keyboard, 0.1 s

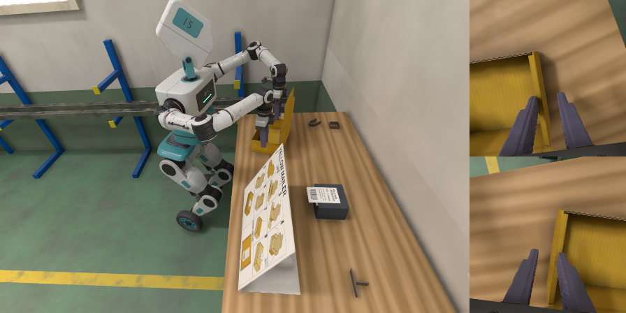R 96 735 945, 2 100 2, 37 -2 93, 30. L 192 736 1185, 0 100 -2, 37 2 93, 30. Base. Camera 820, -4 65 76, 100 7 0

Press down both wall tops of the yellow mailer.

-
